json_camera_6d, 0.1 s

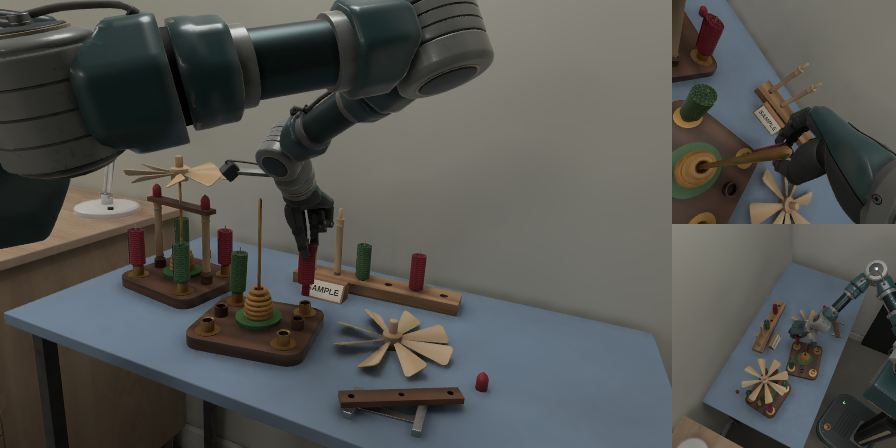R -53 47 893, 11 96 26, 17 -28 95, 15, tips 15 32 123, 24 62 125, 6 63 124, -10 42 56, -22 42 51. Base. Camera 1248, 6 -96 -28
{"arm": {"position": [-0.053, 0.047, 0.893], "rotation": [-0.980, 0.061, 0.189, 0.165, -0.277, 0.947], "gripper": 0.015, "thumb": [0.015, 0.032, 0.123], "index": [0.024, 0.062, 0.125], "middle": [0.006, 0.063, 0.124], "ring": [-0.010, 0.042, 0.056], "little": [-0.022, 0.042, 0.051]}, "base": [0.000, 0.000, 0.000]}

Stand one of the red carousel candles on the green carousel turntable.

{"arm": {"position": [-0.053, 0.049, 0.893], "rotation": [-0.980, 0.061, 0.189, 0.165, -0.277, 0.947], "gripper": 0.000, "thumb": [0.018, 0.057, 0.113], "index": [0.022, 0.049, 0.120], "middle": [0.005, 0.053, 0.119], "ring": [-0.011, 0.042, 0.057], "little": [-0.021, 0.041, 0.051]}, "base": [0.000, 0.000, 0.000]}
